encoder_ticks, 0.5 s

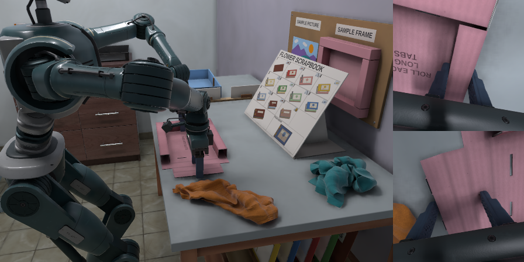R joints 99 51 -120 113 -93 64 -114, 405 -216 14, 0 5 -100, 9 99 5, 70. L joints 101 25 -122 103 -86 61 -111, 427 98 14, 1 0 -100, 9 100 0, 30. Torso joints 345. Base. Camera 204 -1023 503, 22 89 -41, 97 -25 -2
3169,2629,686,3336,993,2778,754,70,3198,2334,656,3222,1064,2742,790,30,345,0,0,2048

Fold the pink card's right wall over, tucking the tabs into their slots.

3179,2648,715,3346,1032,2768,733,70,3183,2333,647,3216,1054,2730,790,26,344,0,0,2048
